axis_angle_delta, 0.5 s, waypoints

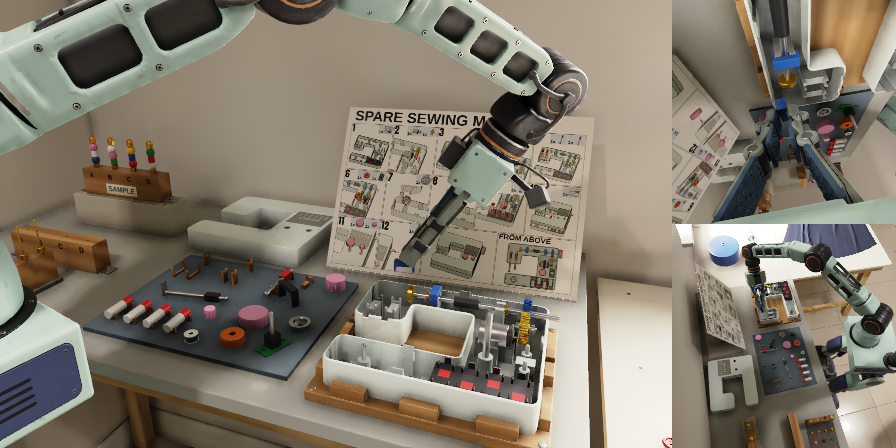R 542 -196 119, -18 51 -84, -93 -36 -1, 11. Base. Camera -104 -544 449, 74 56 -37, 60 -80 -2

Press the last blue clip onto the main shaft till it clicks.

position: -0.2 -4.6 0.4; rotation: 0.02 -0.01 -1.00 44.3; gripper: 0.0
